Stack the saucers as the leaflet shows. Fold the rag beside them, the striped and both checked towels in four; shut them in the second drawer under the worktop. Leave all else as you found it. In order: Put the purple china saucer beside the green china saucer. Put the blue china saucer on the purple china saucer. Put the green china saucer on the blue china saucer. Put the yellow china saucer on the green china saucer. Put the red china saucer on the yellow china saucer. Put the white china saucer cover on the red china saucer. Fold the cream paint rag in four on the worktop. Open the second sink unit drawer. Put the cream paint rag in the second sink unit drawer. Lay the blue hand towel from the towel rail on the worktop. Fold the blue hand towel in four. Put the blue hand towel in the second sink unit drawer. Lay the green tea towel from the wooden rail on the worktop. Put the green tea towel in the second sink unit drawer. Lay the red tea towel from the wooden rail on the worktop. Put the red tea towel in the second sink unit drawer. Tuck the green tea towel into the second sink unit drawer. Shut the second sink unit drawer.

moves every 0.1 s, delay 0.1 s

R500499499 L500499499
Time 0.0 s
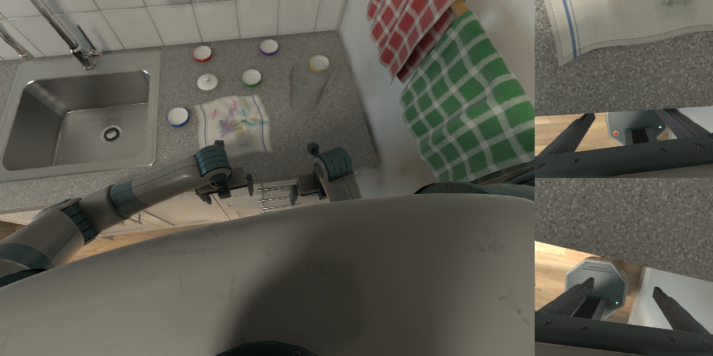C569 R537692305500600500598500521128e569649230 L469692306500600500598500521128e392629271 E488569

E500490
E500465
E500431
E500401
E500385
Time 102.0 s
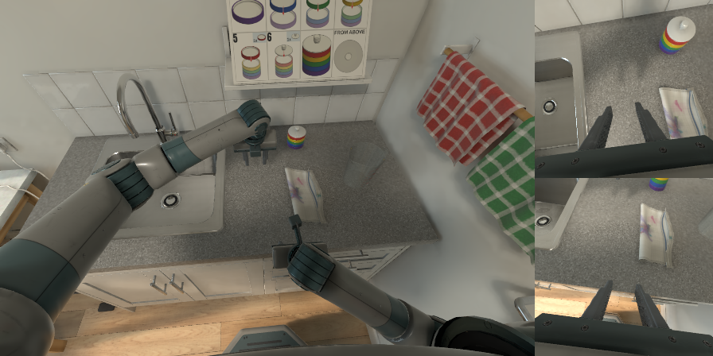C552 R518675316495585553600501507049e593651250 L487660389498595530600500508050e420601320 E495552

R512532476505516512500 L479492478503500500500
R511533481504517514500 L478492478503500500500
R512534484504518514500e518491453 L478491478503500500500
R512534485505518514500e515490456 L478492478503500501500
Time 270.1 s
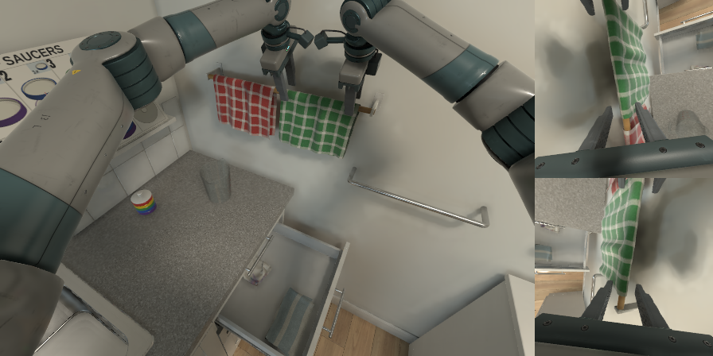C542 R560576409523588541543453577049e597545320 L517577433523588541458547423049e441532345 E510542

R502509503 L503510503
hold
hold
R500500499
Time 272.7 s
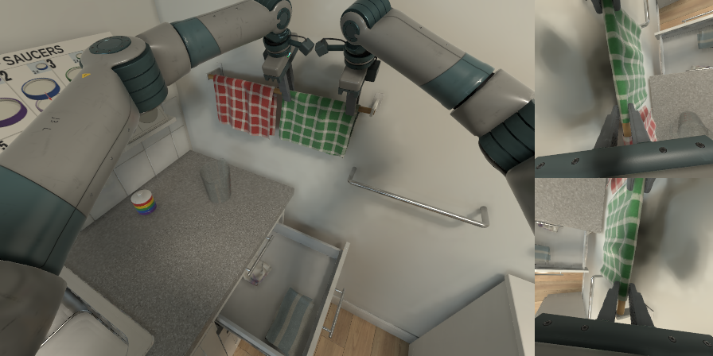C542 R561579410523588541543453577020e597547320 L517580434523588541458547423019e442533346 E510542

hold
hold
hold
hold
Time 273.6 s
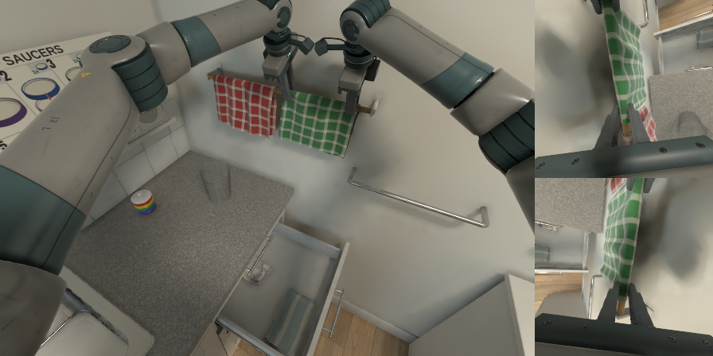C542 R560578410523588541543453577019e597547320 L517580434523589541457546423019e442533345 E510542

R498492496501500500506 L498492495500501500506
R498491495 L498491494
R498490495 L497489493
R498490495501501500506 L497489493501500500500
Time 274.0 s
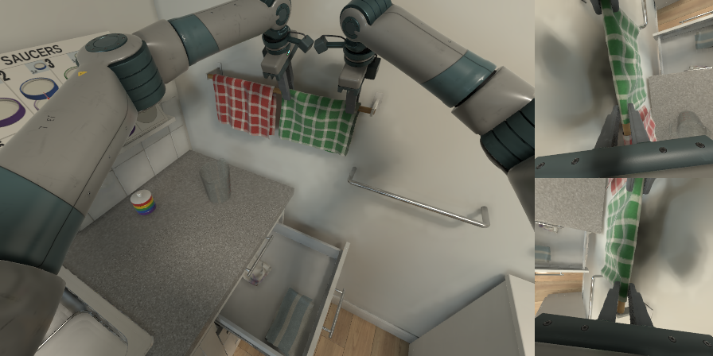C542 R560577408523588541543453577019e597546319 L517578432523589540457546423018e441532345 E510542

R498490495 L497491494
R498491495 L498492494
R498490495500500500506 L498493495
R499493496500500500506 L498494495500500501506
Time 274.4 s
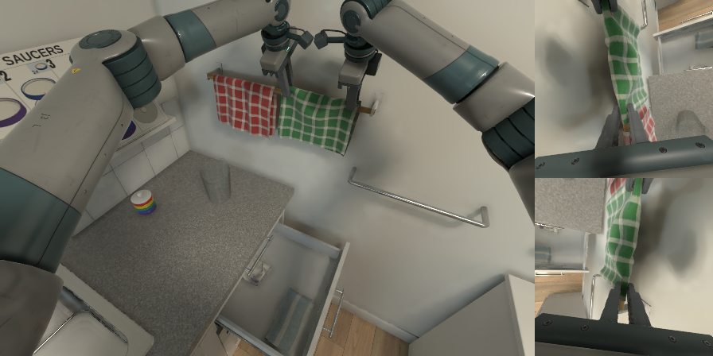C542 R559574408523588542543452576014e597545320 L516575432523588541457547423015e440531345 E510542

R499494496500500500506 L499496497500500500506
R499494497500500500506 L499495497
R499495496 L499494496500500500497
R498495496500500500506 L498494495
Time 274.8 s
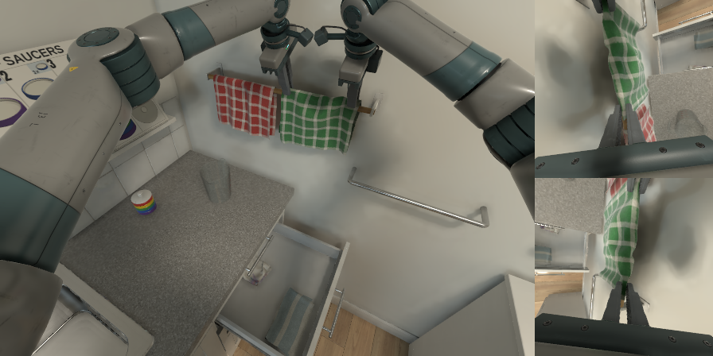C542 R559572407523588542543453577011e597544320 L516574431523588541457547423006e439530345 E510542

R498495496 L498494495500500500497
R499495496 L498495496
R499497497 L499497497
hold
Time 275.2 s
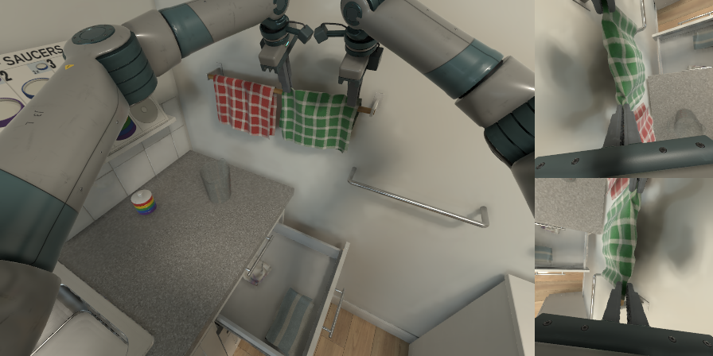C542 R559571407523588542543452576011e597543320 L515573430523588541457547423003e439529345 E510542

hold
L500499498500500500506
hold
hold
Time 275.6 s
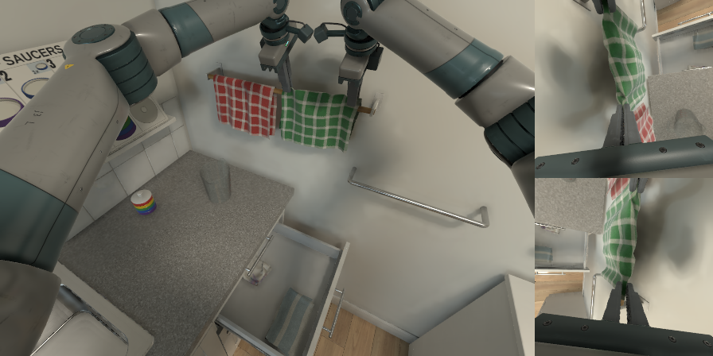C542 R558571407523588542543453577011e597543320 L516573430523589541457546423003e439529345 E510542

hold
hold
hold
hold
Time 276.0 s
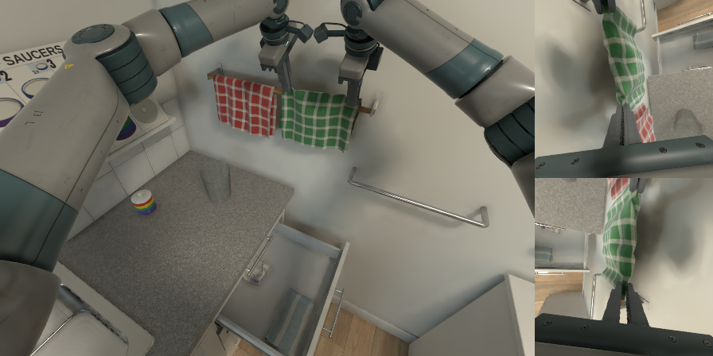C542 R559571407523588542543452577011e597543320 L515573430523589541457547423003e439529345 E510542

hold
hold
hold
hold
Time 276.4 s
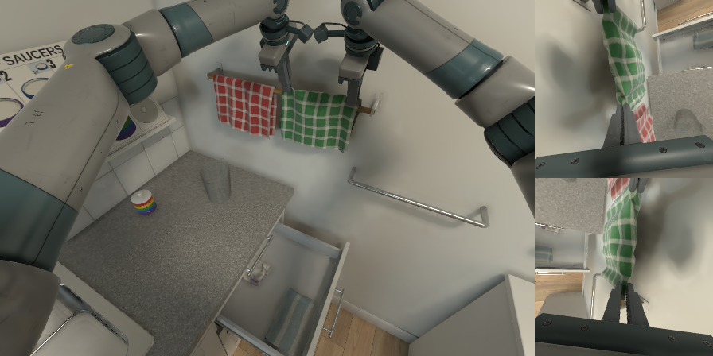C542 R559571407523588542543453577011e597543320 L515573430523589541457546423003e439529345 E510542

hold
hold
hold
hold
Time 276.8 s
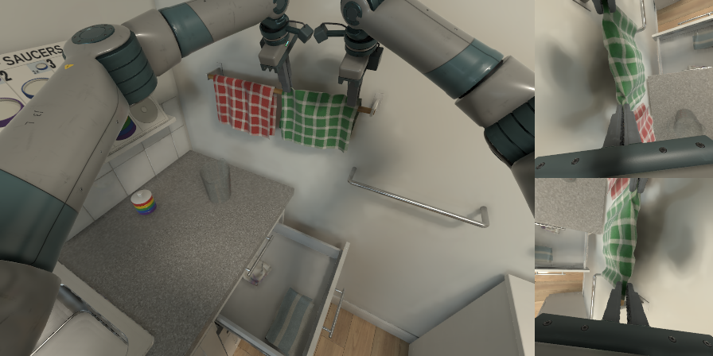C542 R559571407523588542543452577011e597543320 L515573430523589541457546423003e439529345 E510542

hold
R500499498500500500490 L500498498500500500490
hold
hold
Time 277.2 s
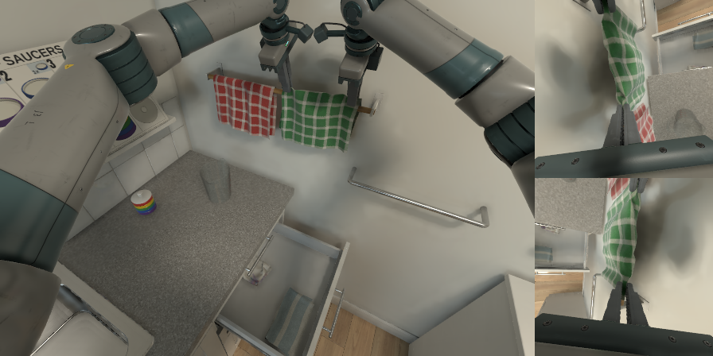C542 R559571407523588542543453577009e597543320 L516573430523589541457546423003e439529345 E510542

hold
L499499498
hold
hold
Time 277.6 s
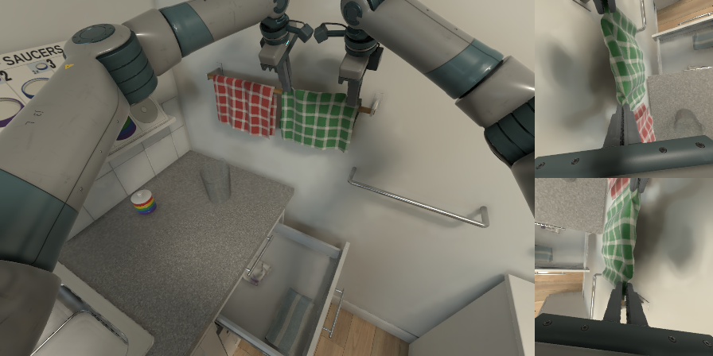C542 R559571407523588542543453577009e597543320 L515573430523589541457546423003e439529345 E510542

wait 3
L500499498
hold
R499496497 L499496497501500500500
R498491495501500499500 L498490494502500499500
R496484491503499498500e502489498 L495482491504500498500
R494478488504499497500e502480497 L493474488505500497500
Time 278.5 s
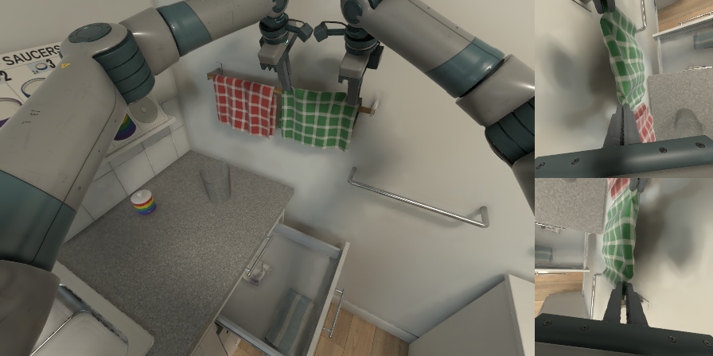C542 R558570406524587543543451576009e597542319 L515571429523588542457548424003e436528344 E510542

R493473485505499497500e506476494 L491469485506500496500
R492471484506500497500e503476495 L491467483508500495500
R492471484508500496500e504475494 L491467483509500494500
R492473484509500495500e505472492 L491468482511500494500
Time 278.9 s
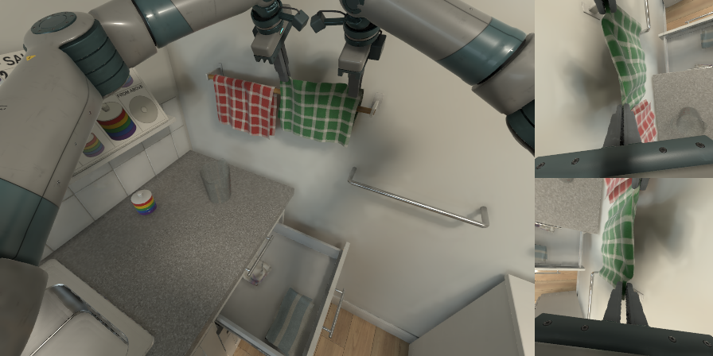C542 R556561402527583549540444573009e600534317 L512561425527582550460557428003e426525343 E510542

R492473484510500494500e504469491 L490468482511500493500
R492472483510500494500e504470490 L490469480511500493500
R491472482509500495500e500473492 L490471479511500494500
R491473482509500495500e500472491 L489474477510500494500
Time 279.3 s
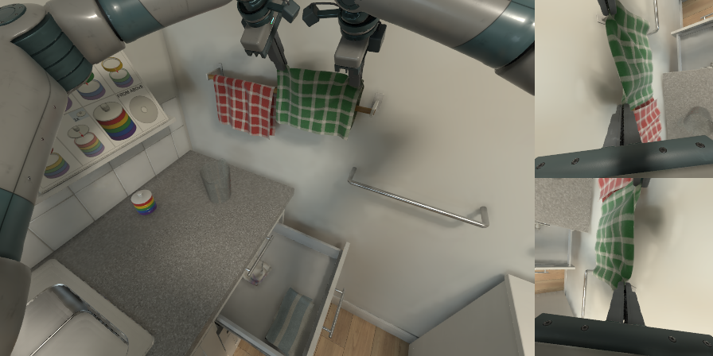C542 R553552397532575558536433565003e602524314 L509551419533573560465568436003e414523339 E510542

R490477481509500495500e500474491 L488479475509499495500
R490481479509498495500e501477491 L486485473508498495500
R488486477508497496500e501477490 L485490471508497496500
R487489475508496496500e502479490 L484493469507496496500
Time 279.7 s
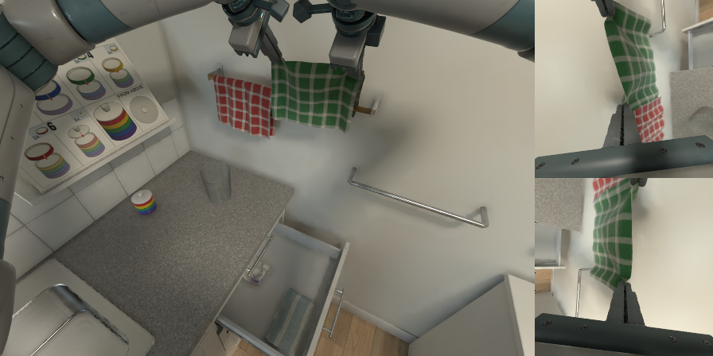C542 R550546391535566566531425558003e602515311 L504545412536564568470577443003e403522336 E510542

R487493473507496496500e501480490 L484496468506496497500
R487497473507496496500e499481491 L484499469505496497500
R487502475506496497500e499483492 L484505471504495498500
R486508479504495498500e500490495 L485511473503494499500
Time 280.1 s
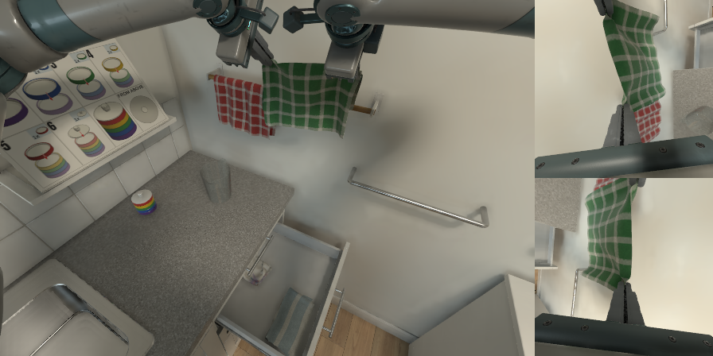C542 R545544383535558573525419553003e603508307 L499545402534558574476581447003e395523333 E510542

R486515482501493500500e503501499 L484517475501493500500
R487520484500492500500 L485521476500493500500
R489523486499493500500 L485522477500494500500e490505496
R489522487500493500500 L487521479500494500500
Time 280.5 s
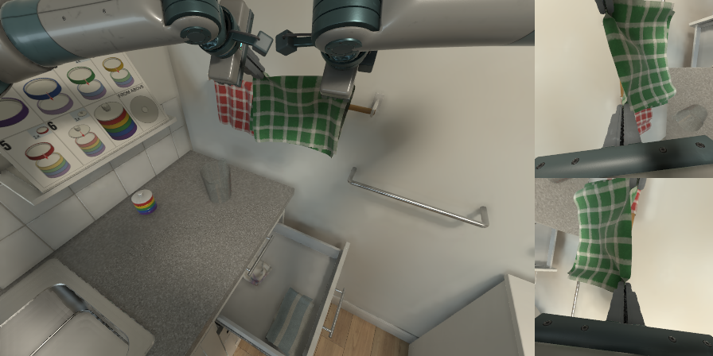C542 R541550377529557577520418554003e604508307 L494551394529557577480582446003e391525331 E510542

R490519488500494500500 L488517481500495501500
R492515490500495500500 L490513484500495500500
R495511492 L493509488
R497506495500498500500
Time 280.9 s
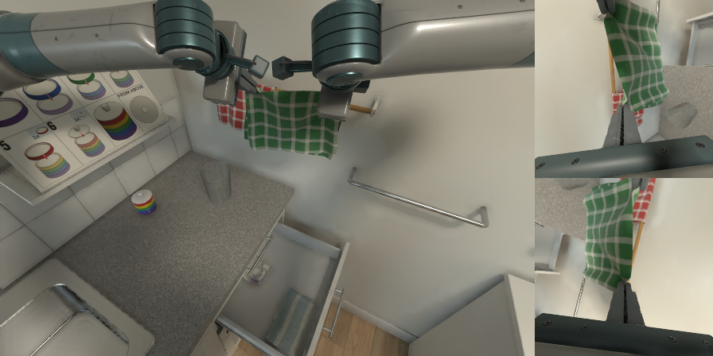C542 R537556375525557578517418555003e604511308 L490556389525557578483582446003e389526330 E510542

hold
R500500498
hold
L501499498
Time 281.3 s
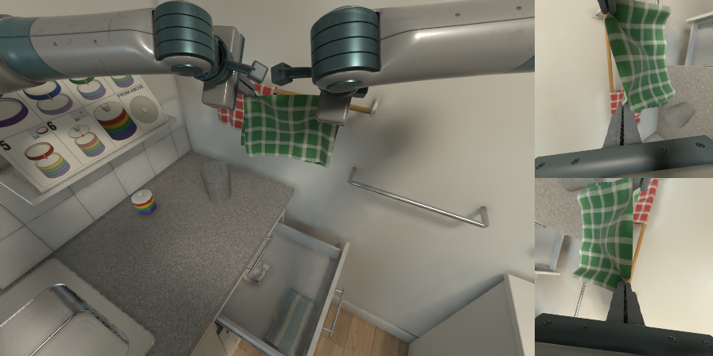C542 R537557374524557578517418555003e605512308 L489557389524557578483582446003e389526330 E510542

hold
hold
hold
R502499499 L502499499
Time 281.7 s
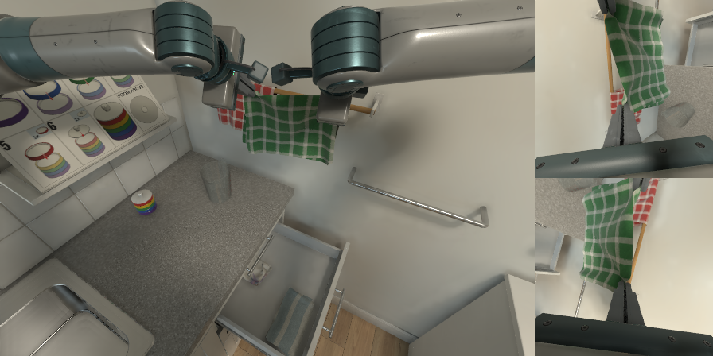C542 R537557374524557578517418555003e605512308 L489557389525557578483582446003e389526330 E510542

hold
hold
hold
R501499498 L501499498
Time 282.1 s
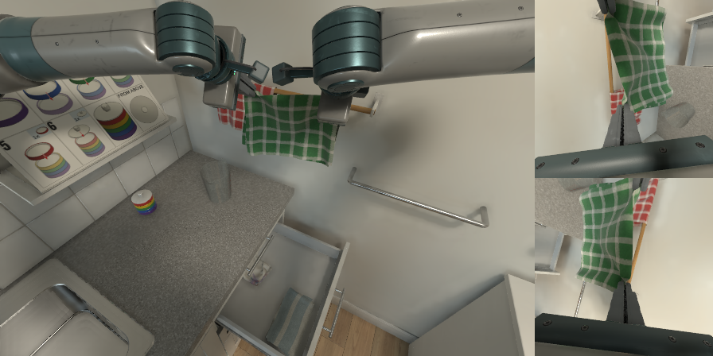C542 R537557374524557578517418555003e605512308 L490557389525557578483582446003e389526330 E510542

hold
hold
hold
hold
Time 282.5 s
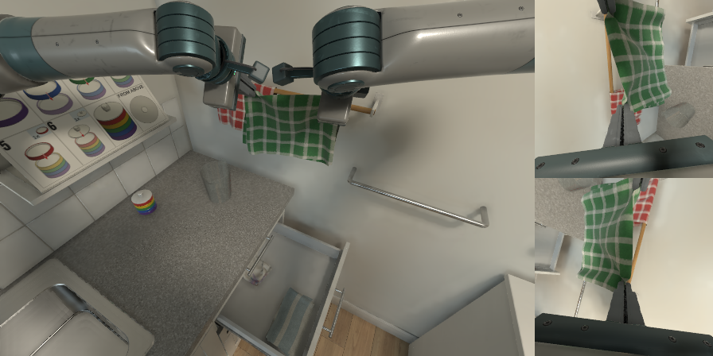C542 R537557374524557578517418555003e605512308 L490557389525557578483582446003e389526330 E510542

B500499502
B500494510
B501485524
B503477538
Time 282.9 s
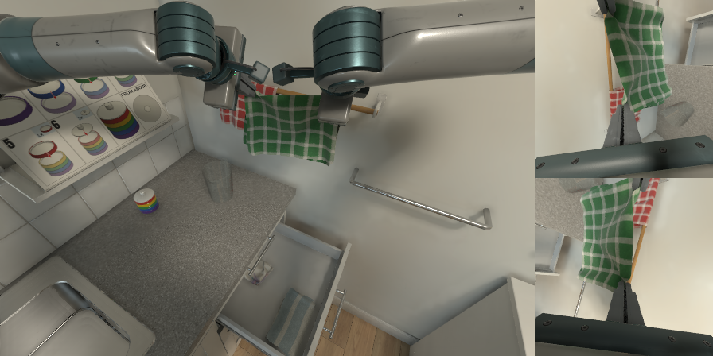C542 R538557374524557578516418555003e606512308 L490557389525557578483582445003e390526330 E510542

B504470549
B504463559
B505458567
B506456572
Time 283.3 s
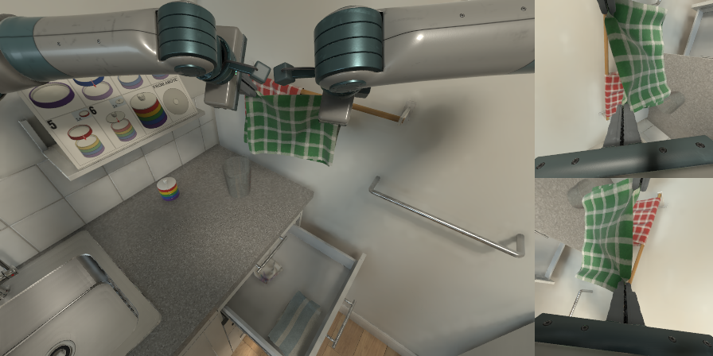C542 R538557374524557578517418555003e605512308 L490557389525557578483582446003e390526331 E510542

B506456575
B506456574
B506458570
B505461563
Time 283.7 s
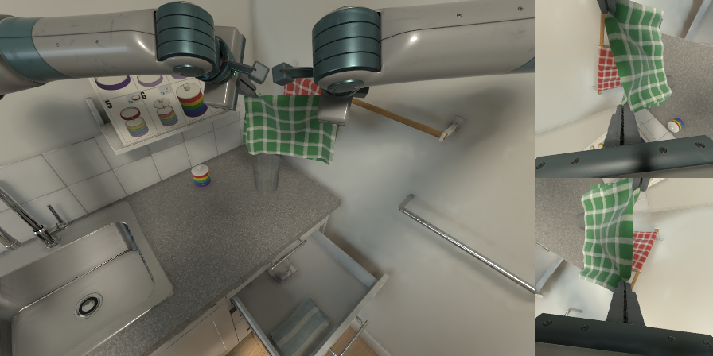C542 R537557374524557578517418555003e605512308 L490557389525557579483582446003e389526331 E510542

B504467555
B503474544
B502482531
B501490516
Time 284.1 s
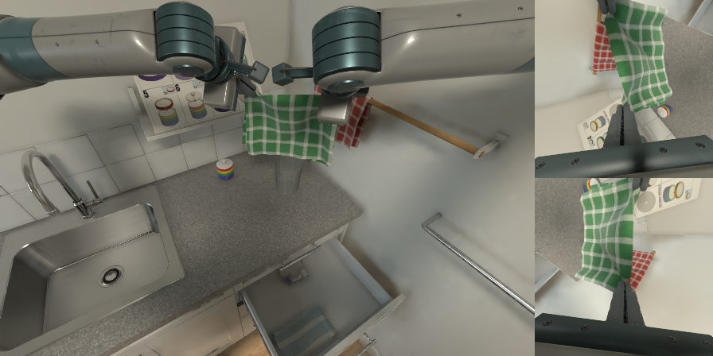C542 R537557374524557578517418555003e604512308 L490557389524557579483582446003e388526331 E510542

hold
hold
hold
hold
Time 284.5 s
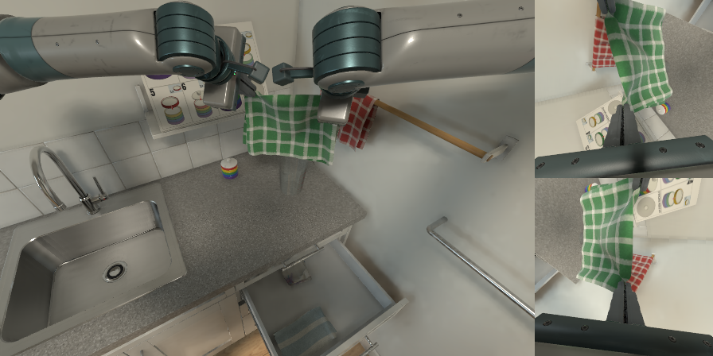C542 R537557374524557578517418555003e605512308 L490557389525557578483582446003e389526330 E510542

hold
hold
hold
hold
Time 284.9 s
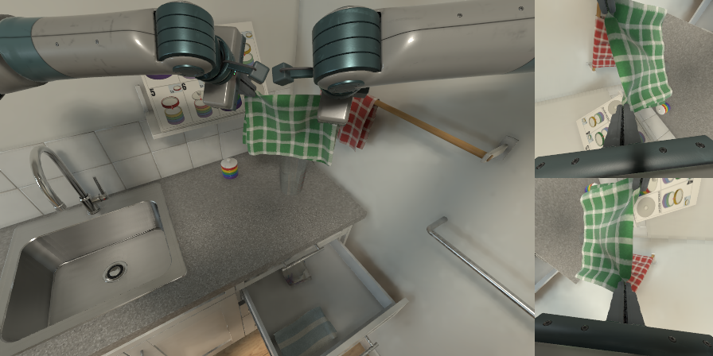C542 R537557374524557578517418555003e605512308 L490557389525557579483582446003e389526330 E510542

hold
hold
hold
hold
hold
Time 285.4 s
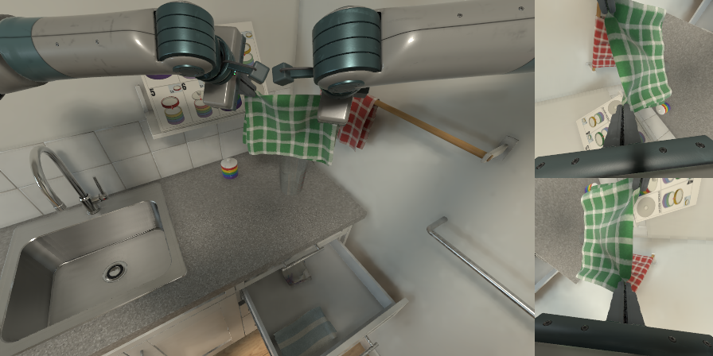C542 R537557374524557578517418555003e605512308 L490557389525557578483582446003e389526330 E510542

hold
R497507504499498500500 L496507500499498500500
R492515510499495500500 L491515502498495500500
R487526518498492500500 L486526504497492500500
